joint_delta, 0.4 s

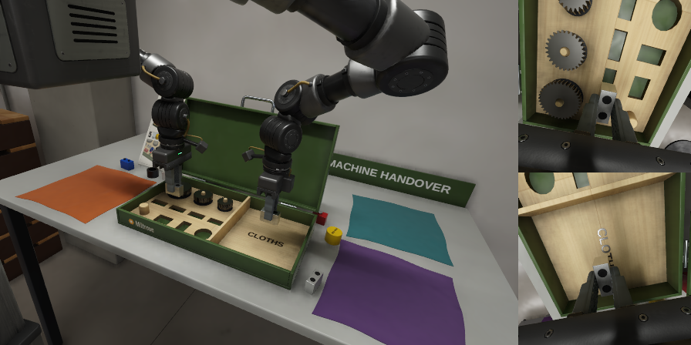R joints 60 60 -102 115 -60 -30 59, 334 -376 101, 0 0 -100, 99 -17 0, 19. L joints 71 -16 -116 75 -65 -13 84, 382 -83 93, 0 -1 -100, -99 16 0, 19. Torso joints 945. Base. Camera -266 -445 491, 89 16 -42, 22 -97 10

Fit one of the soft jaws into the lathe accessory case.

R499500500501500499502494 L446484503425509478442494
